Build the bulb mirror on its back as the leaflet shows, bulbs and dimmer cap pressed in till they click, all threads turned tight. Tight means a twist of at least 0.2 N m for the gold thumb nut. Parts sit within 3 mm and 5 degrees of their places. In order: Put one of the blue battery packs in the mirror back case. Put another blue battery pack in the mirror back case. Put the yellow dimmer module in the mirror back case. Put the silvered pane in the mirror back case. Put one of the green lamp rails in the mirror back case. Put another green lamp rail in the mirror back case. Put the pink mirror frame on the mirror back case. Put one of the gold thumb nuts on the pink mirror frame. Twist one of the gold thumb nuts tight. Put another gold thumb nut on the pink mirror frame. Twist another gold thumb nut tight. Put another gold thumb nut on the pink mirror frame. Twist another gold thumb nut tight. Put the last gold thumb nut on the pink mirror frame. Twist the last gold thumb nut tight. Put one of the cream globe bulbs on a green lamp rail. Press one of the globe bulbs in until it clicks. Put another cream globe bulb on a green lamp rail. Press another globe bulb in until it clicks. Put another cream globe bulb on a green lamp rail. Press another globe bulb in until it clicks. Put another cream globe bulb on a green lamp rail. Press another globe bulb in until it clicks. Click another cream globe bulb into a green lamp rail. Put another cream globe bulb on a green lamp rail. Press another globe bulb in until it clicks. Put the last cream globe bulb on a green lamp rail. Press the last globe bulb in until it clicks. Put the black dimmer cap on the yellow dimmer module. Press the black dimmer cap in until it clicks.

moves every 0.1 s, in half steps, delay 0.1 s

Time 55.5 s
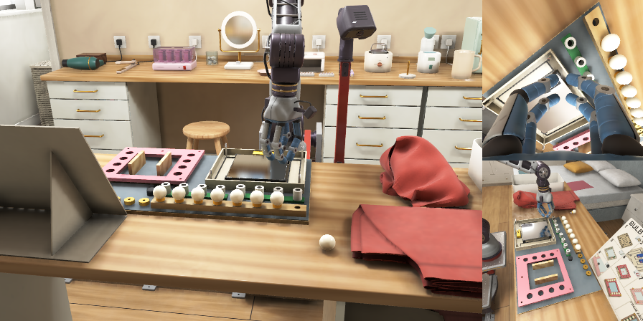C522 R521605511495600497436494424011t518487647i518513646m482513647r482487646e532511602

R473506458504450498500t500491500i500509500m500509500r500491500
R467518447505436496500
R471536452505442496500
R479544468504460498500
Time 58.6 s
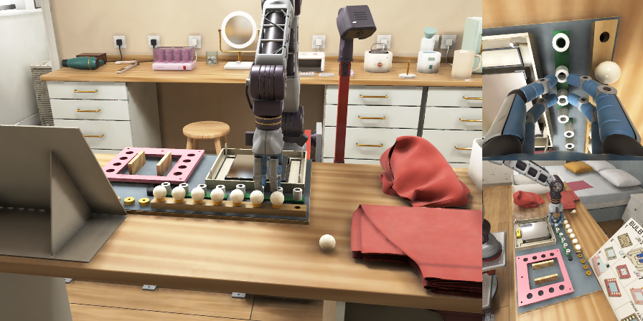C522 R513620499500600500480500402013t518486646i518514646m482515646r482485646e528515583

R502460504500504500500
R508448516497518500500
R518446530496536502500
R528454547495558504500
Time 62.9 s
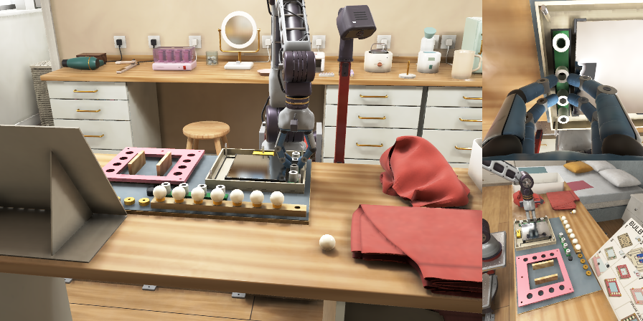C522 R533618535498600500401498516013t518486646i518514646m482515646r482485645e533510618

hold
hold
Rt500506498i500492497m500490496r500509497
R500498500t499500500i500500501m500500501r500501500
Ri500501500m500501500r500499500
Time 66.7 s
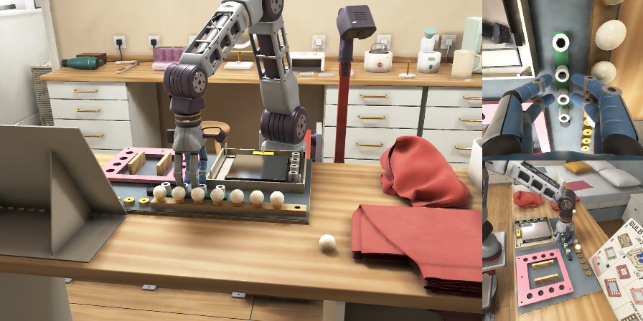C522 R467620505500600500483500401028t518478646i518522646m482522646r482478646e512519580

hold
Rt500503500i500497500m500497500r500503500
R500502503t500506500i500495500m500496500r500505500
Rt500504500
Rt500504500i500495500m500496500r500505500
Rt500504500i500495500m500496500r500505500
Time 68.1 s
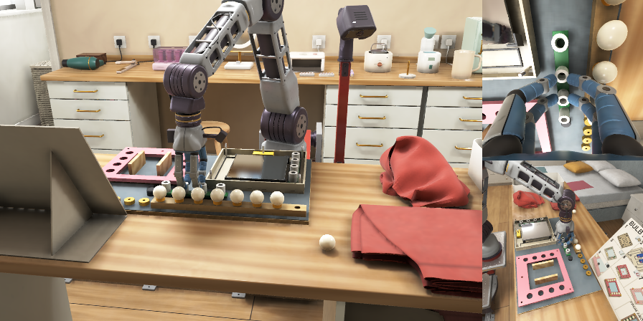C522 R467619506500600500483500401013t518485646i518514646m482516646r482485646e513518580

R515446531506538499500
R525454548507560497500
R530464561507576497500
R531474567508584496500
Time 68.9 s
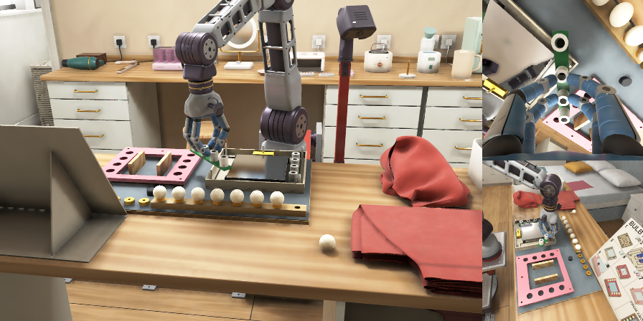C522 R478604527507600505413509452013t518485646i518514646m482516646r482485646e523512599

R529508565503580492500
R521518552502564494500
R516526536502544494500
R507528517501522496500
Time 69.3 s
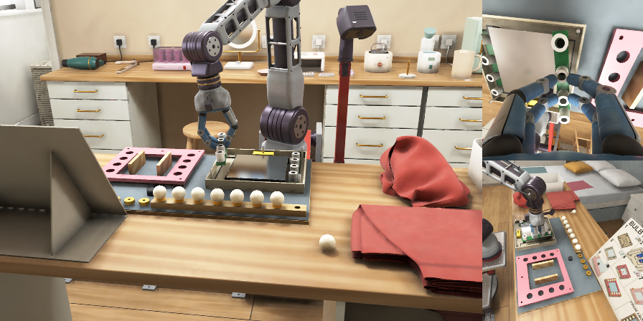C522 R484606540514599501401514507013t518485646i518514646m482516646r482485646e529510610

R503522507
R500514500
hold
R500502500
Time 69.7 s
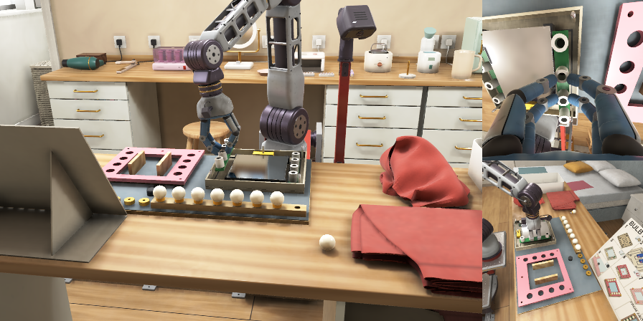C522 R485611543516599500403516517013t518485646i518514646m482516646r482485646e530510610

R500500500
hold
hold
hold
R500512500500502497500
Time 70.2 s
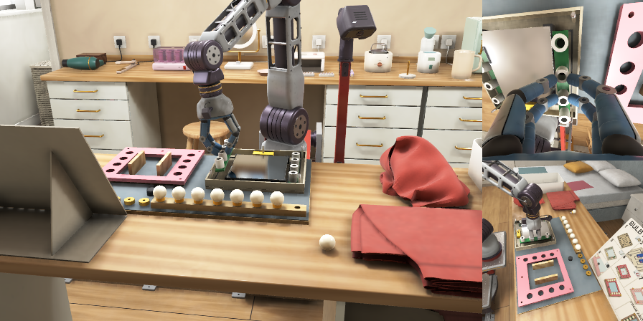C522 R485611543516599500403516516013t518485646i518514646m482516646r482485646e529510610

R499524502499504494500
R497524500
R500518500
R500516500
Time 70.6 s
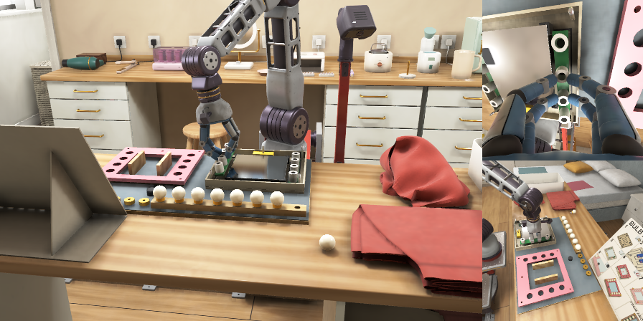C522 R485615543519598500403519518013t518485646i518514646m482516646r482485646e528511608

R500512500
R497506500
R497502500500500503500
R503500500502500511500
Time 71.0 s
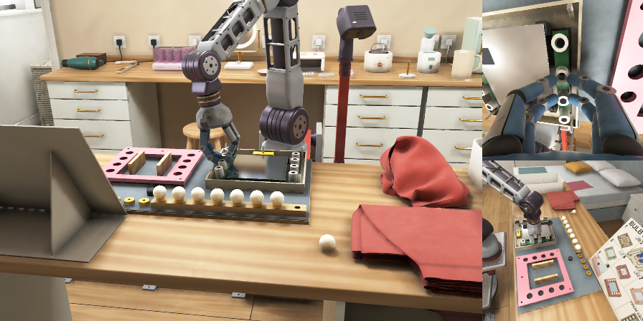C522 R485617543519598500403519518013t518485646i518514646m482516646r482485646e527511607

R508500499505500521500
R508500496503500517500
R504500495
R501502498497500500500
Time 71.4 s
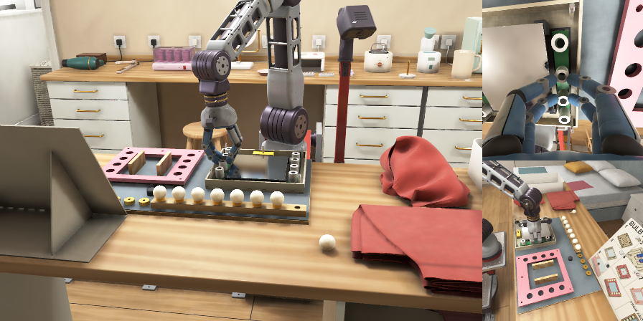C522 R486618542509600502402508518013t518485646i518514646m482516646r482485646e529511609

R500502500497500498500
R497502500497500498500
R497502500497500500500
R503502500500500507500i499484493m499483493r499518492
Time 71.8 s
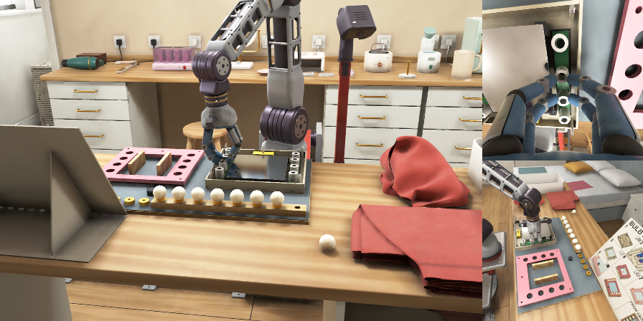C522 R486618542509600500402509518013t518485646i518514646m482516646r482486646e529510610

R506504499501500513500
R504504501500500510500
hold
R502502501
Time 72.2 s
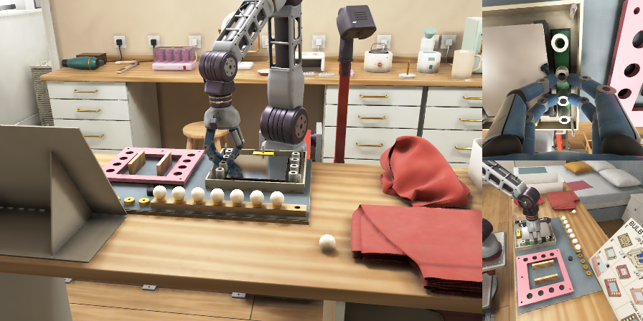C522 R486619542503600500402503518013t518485646i518514646m482516646r482486646e531510611

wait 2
R500498500t501509496i499487495m499487495r499513495
Rt500503499i500496499m500496499r500505499
Rt500499500i500501500m500501500r500499500
hold
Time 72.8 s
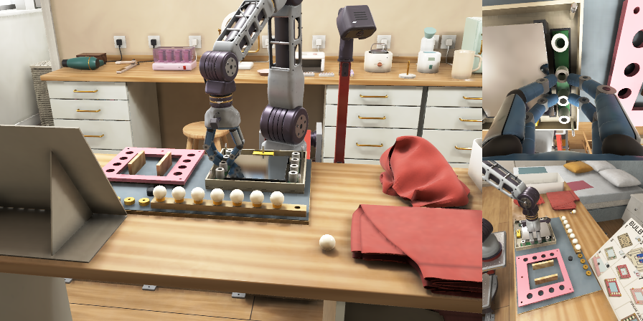C522 R486619542503600500402503518014t518484646i518515646m482517646r482485646e531510612

Rt500499500
R500496500t500499500i500500499m500501500r500499500
R495484504500506500500t500497500i500503500m500503500r500497500
R483474510500516500500t500493500i500509500m500507500r500492500
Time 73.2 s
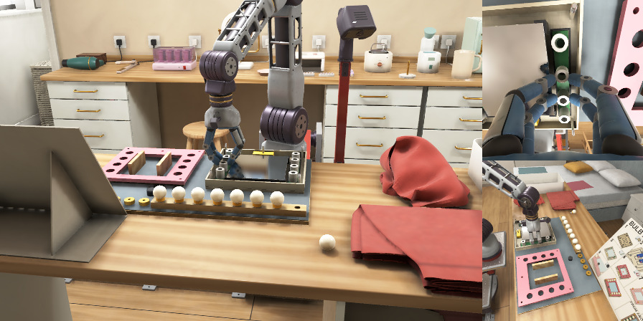C522 R486617543503600500402503520018t518482646i518516646m482519646r482483646e532510612

R461472524500534500500t500489500i500512500m500511500r500489500
R441476537499552502500t500488500i500513500m500512500r500487500
R428484545500566503500t500488500i500513500m500513500r500487500
R424490547502572501500t500490500i500511500m500511500r500489500
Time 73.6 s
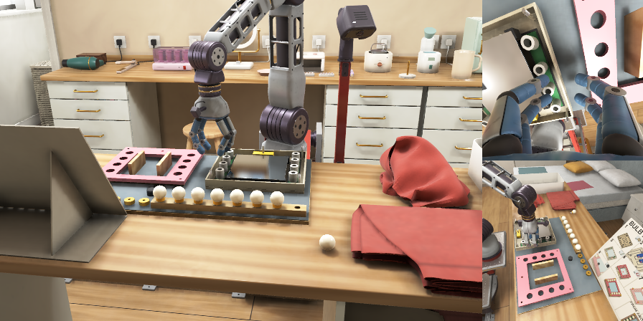C522 R475612550502600498415502553045t518469646i518530646m482531646r482470646e533510614

R421494549502572501500
R422496550502572501500
R421500549503574502500r500498500
R421504549503574502500
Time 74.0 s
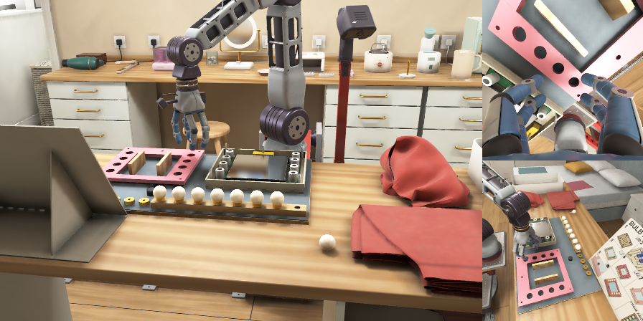C522 R460611559501600498449502586058t518462646i518537646m482538646r482463646e530510612

R421510549503572502500
R423514548502570501500
R435520539502560501500
R451524531503546500500
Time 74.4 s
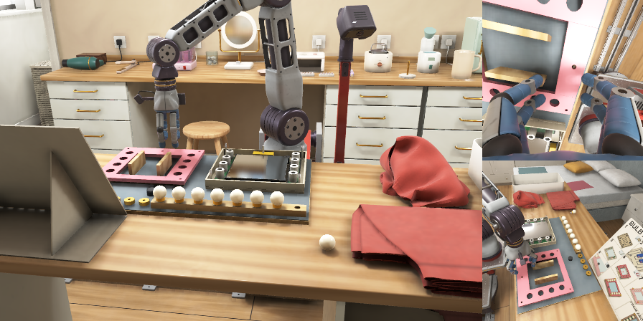C522 R442614571500600499504501600059t518462646i518537646m482538646r482462646e520511608

R470522518502526501500
R488518506502510501500
R500512500502502501500
R501508498
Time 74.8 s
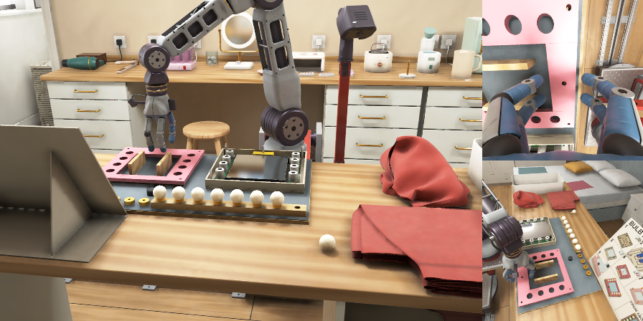C522 R438618573500600500516500599059t518462646i518537646m482538646r482462646e516512607

R500502500
hold
hold
hold
R500510500
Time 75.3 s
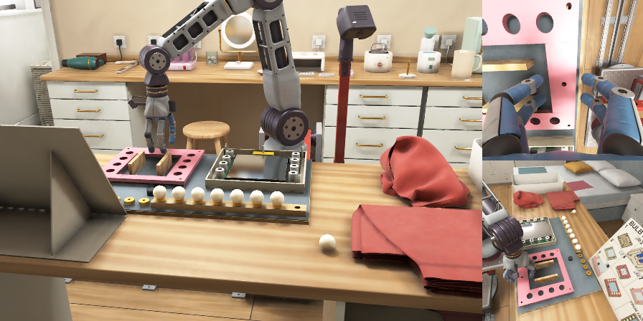C522 R438618573500600501516499599059t518462646i518537646m482538646r482462646e515512607

R502520501
R502522501
R502516501
R500510500
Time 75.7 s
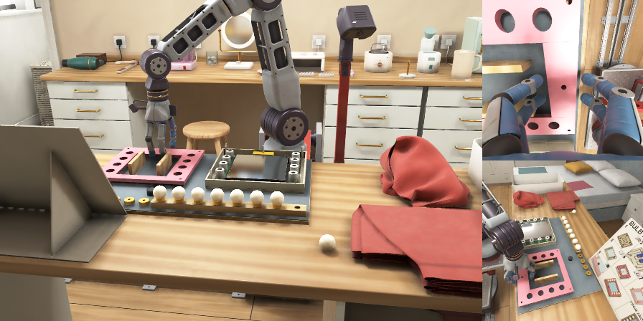C522 R438622573500600501516499599059t518462646i518537646m482538646r482462646e514512606

hold
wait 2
R500502500t500503500i500497500m500497500r500503500
Rt500507500i500493500m500493500r500507500
Rt500510500i500490500m500490500r500510500
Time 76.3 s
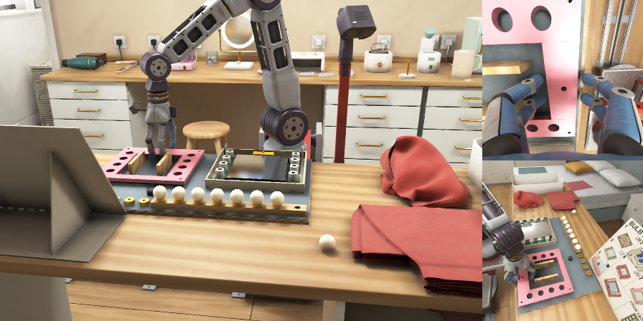C522 R438623573500600501516499599057t518464646i518536646m482537646r482463646e513513606

Rt500503500i500495500m500495500r500505500
Rt500512497i500483496m500483496r500518496
Rt500522493i500469489m500469489r500531489
Rt500528490i500461483m500461484r500539483
hold
Ri500463484m500463485
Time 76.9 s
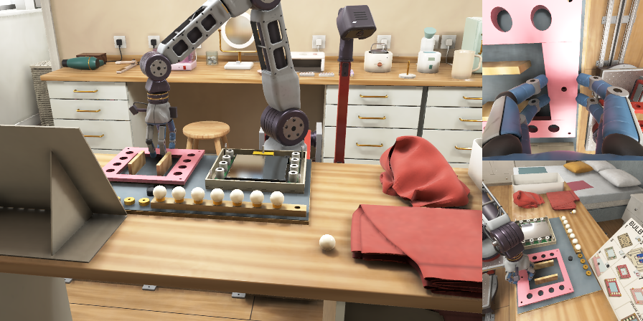C522 R438623573500600501516499599042t518471646i518529646m482529646r482471646e513513606

R500496500t500525491i500464485m500464486r500536485
R500478500m500465486
R506458499i500465486r500535486
R526446494
R552440486t501524492m500466487
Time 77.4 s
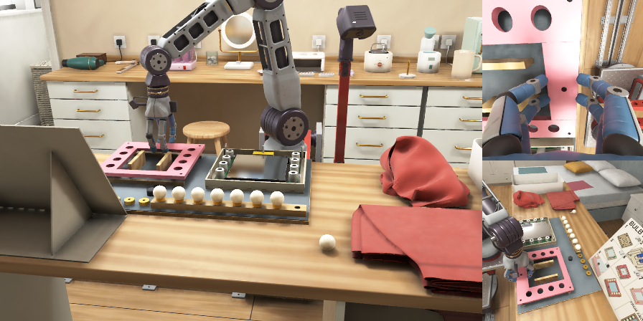C522 R441616573500600501516499599042t518470646i518529646m482529646r482471646e518512608

R584446479
R608458474
R619472472
R623480470
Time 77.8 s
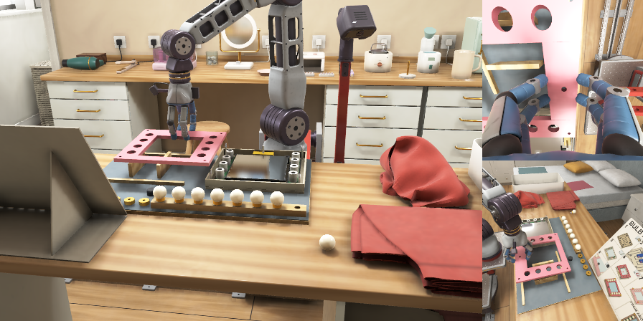C522 R458607568499600501516499599042t519471646i518529646m482529646r482471646e531510614

R624488471i500466487m500467487r500534486
R624494471
R624500471
R621506472
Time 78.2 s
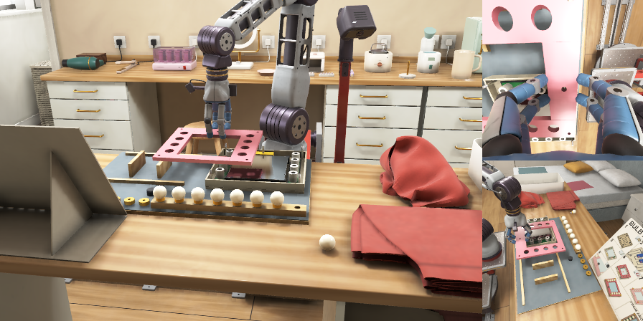C522 R485605562499600502516499599043t519471646i518529646m482529646r482471646e544512626

R605514474
R581518480
R547520487
R519518494
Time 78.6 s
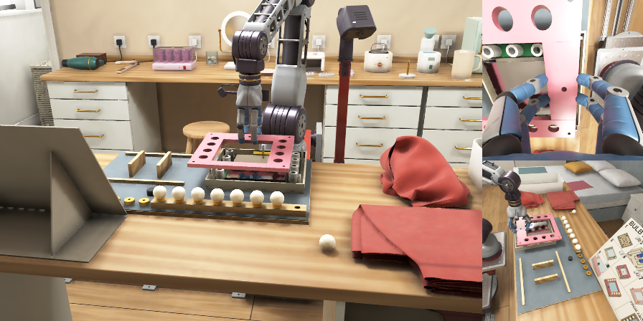C522 R505608557499600501516499599043t519471646i518529646m482529646r482471646e544513636

R504512498
hold
R500502500
hold
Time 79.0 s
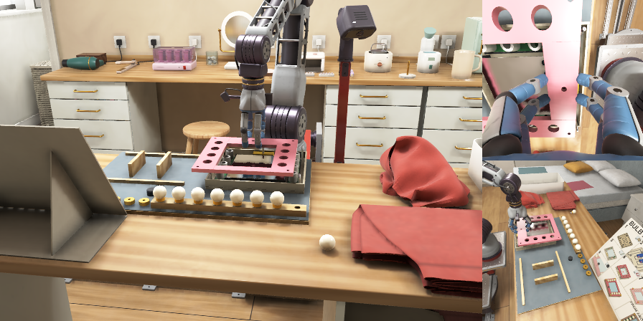C522 R506610556499600501516499599043t519471646i518529646m482529646r482471646e543513636

R500498500497500500500
R500498500
hold
hold
